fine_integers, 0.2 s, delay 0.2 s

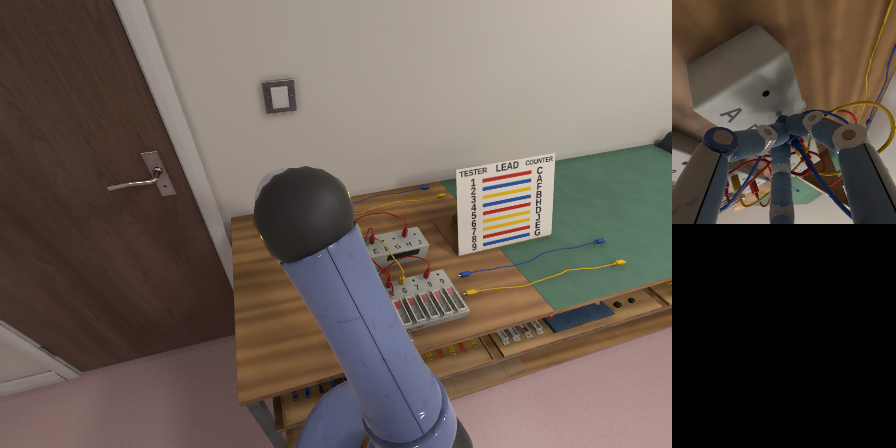R 556 -15 892, 29 -49 -82, 51 -65 56, 2, tips 0 -4 142, 12 4 145, -10 3 145. Base. Head -15 44. Camera 19 130 1509, 70 -19 -69, -26 -97 0
55551,-1463,89184,24169,8068,1686,179,0,-354,14184,1185,368,14515,-1043,256,14482,0,0,0,-2640,7665

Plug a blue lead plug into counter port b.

55556,-1453,89060,24184,8077,1688,1306,0,335,13789,-2015,-432,12115,1955,-550,12282,-9,-1,-1,-2640,7665
